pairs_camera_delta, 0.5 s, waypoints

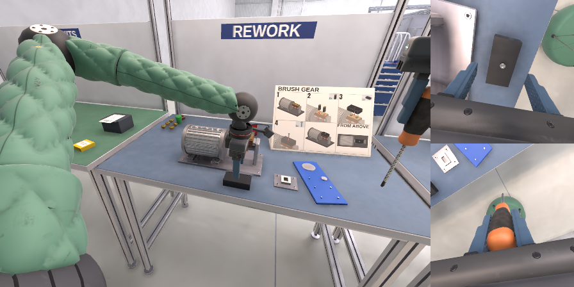R 348 -43 317, 0 87 49, 85 26 -47, 29. L 79 81 632, 1 88 48, -28 46 -84, 75. Base. Camera 449, 0 -87 -48

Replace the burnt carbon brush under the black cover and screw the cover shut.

R: position x=+0 y=+0 z=+0 grip=-29 | L: position x=+0 y=+46 z=+26 | base forward=+0 left=+0 turn_left=+0.0
